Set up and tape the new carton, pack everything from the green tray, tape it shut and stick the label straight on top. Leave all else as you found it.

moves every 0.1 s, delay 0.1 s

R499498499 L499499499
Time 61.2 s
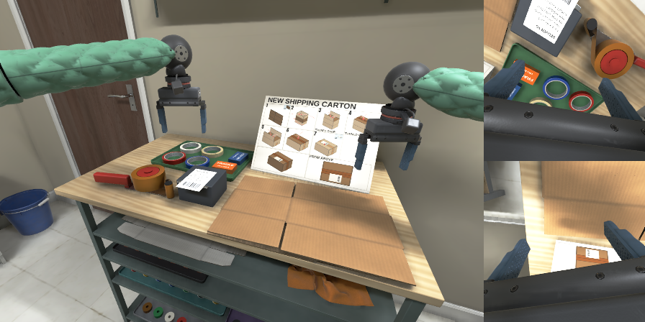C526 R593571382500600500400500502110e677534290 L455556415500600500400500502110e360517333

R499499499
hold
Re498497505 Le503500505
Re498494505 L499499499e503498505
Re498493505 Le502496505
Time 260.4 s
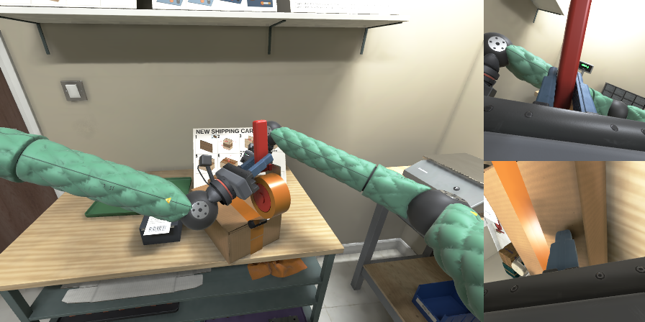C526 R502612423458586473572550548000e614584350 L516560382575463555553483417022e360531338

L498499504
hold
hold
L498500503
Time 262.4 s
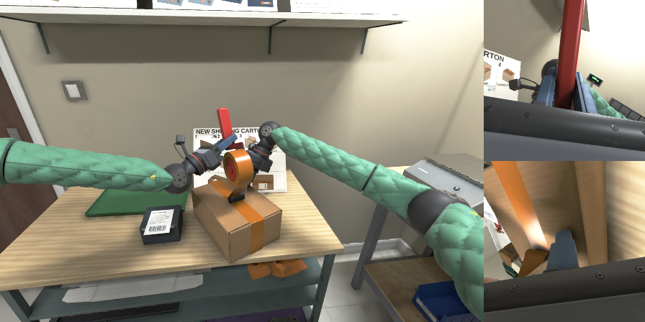C526 R502612423458586472572550548000e615584350 L492560421571464561550464421024e349537330

L474510540489500494500e502511504
L474510541489500494500e503511505
L473512541489499494500e504512506
L474512539489499494500e505513507
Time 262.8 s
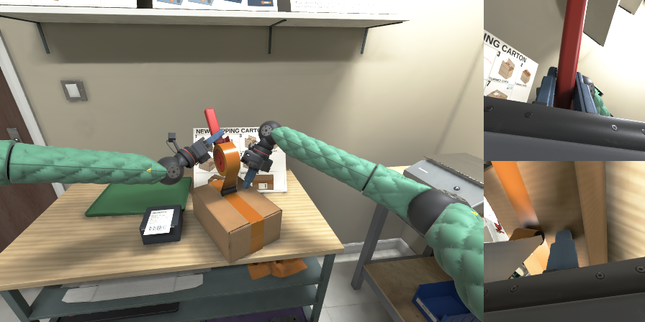C526 R502612423458586472572550548000e615584350 L480564438567468567544445429023e348540329

L475513538489500494500e506513508
L475514539489500493500e507514509
L477515536489500493500e509513510
L478516535489499494500e511511511
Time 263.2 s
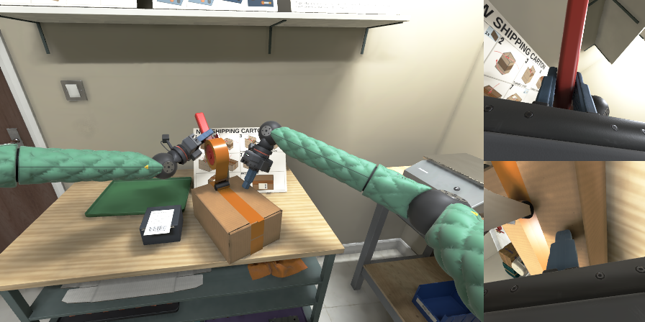C526 R503612423458586472572550548000e615584350 L469570455564473572537429441023e348545330

L479516533490499495500e511511511
L486509521495499497500
L495503506
hold
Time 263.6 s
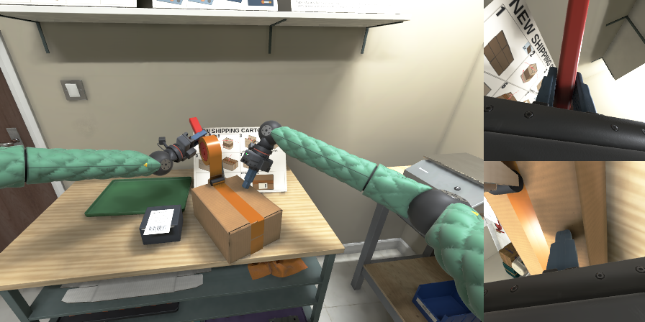C526 R503612423458586472572550548000e615584350 L462576466561478576531418451023e350548332

hold
L500499502
L497499506
L496498507501501501500
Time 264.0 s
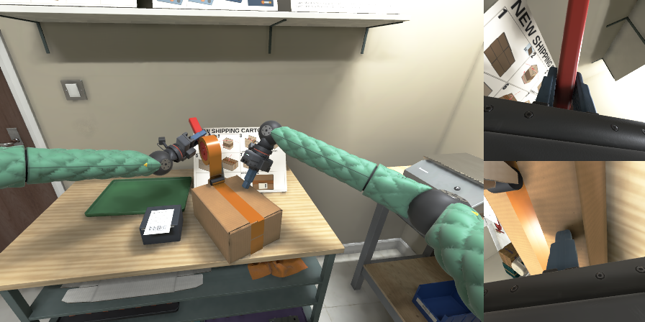C526 R503612423458586472572550548000e615584350 L461576467561478576531418452023e350548332

L496498507500500500500
L494501510499500499500
L493505512498500499500
L493510512498500499500e513506512
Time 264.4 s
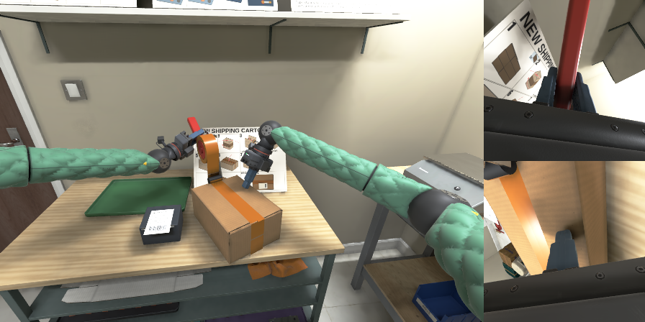C526 R503612423458586472572550548000e615584350 L459576471561479576529416454022e351549333

L495514509498500499500
L497516506498500499500
L497512504497500498500
L500507500
